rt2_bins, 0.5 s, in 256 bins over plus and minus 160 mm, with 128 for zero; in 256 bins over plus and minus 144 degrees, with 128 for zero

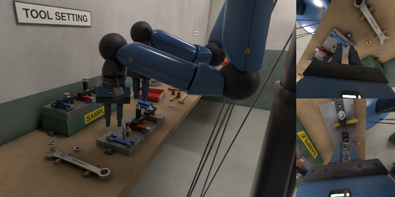R 371 113 144, 0 -1 -100, -100 0 0, 25. L 375 278 108, 8 -6 -99, 85 53 4, 23. Base. Camera 46 718 375, 41 -85 -33, -90 -44 3

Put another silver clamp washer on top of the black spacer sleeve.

0 128 139 120 128 128 128 205 146 142 123 132 129 93 193 128 128 128
